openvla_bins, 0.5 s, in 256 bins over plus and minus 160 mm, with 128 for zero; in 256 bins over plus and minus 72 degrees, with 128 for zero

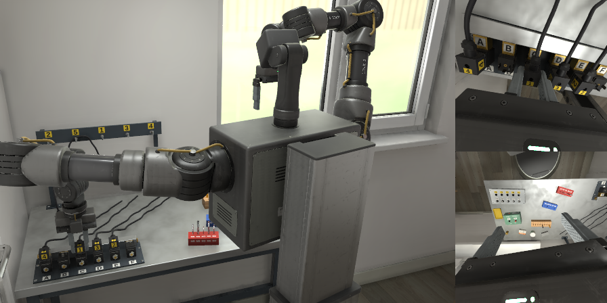R 141 -153 1280, -2 93 37, -85 17 -49, 110. L -452 293 1236, -2 93 37, 94 -10 31, 27. Base. Camera 806, 2 -93 -37

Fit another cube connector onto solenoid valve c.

128 128 128 128 128 128 255 128 137 131 128 128 128 0 128 128 128
